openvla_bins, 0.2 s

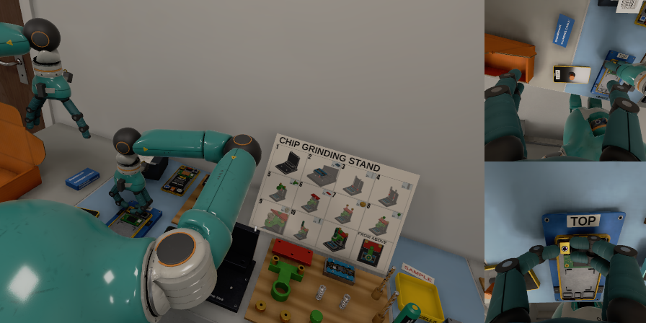R -332 143 921, -16 83 53, 94 29 -17, 13, tips 0 -16 130, 12 14 131, -12 14 131. L -488 -90 826, -16 83 54, 98 21 -4, 126, tips 0 75 145, 12 -74 147, -12 -74 147. Base. Camera 687, 16 -83 -54

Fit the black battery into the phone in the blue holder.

129 124 125 128 128 128 28 128 128 128 128 128 128 128 128 128 128 128 128 128 128 128 255 128 128 128 128 128 128 128 128 128 128 128 128
